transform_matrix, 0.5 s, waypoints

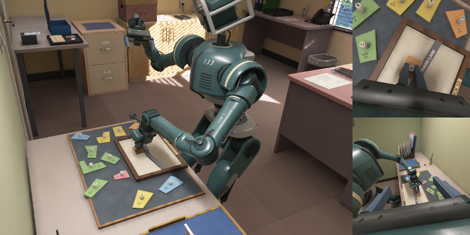R 295 -255 434, 21 91 -35, 97 -17 15, 110. L 393 -37 50, 11 -42 -90, -97 -25 0, 13. Base. Camera 787 1065 838, -41 -78 -48, -89 45 4
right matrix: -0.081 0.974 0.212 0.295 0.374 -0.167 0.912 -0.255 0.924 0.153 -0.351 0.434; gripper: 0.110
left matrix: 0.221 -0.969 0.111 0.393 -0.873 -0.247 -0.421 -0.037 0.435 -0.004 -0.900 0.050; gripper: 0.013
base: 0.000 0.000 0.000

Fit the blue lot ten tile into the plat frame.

right matrix: -0.080 0.974 0.211 0.296 0.373 -0.167 0.912 -0.256 0.924 0.152 -0.350 0.434
left matrix: 0.220 -0.969 0.114 0.393 -0.875 -0.247 -0.416 -0.037 0.431 -0.008 -0.902 0.049; gripper: 0.028
